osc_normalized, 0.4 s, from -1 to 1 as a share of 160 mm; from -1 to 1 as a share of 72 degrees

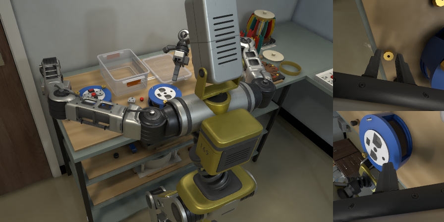R 440 -83 927, -52 48 -71, 52 -48 -70, 0. L 530 442 854, 0 0 -100, -37 -93 0, 30. Base. Camera -512 498 1705, 65 -38 -66, -44 -89 7

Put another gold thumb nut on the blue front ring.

[0.000, 0.000, 0.000, 0.000, 0.000, 0.000, 1.00, -0.001, -0.001, -0.024, 0.002, 0.001, 0.002, 0.46, 0.000, 0.000, 0.000]
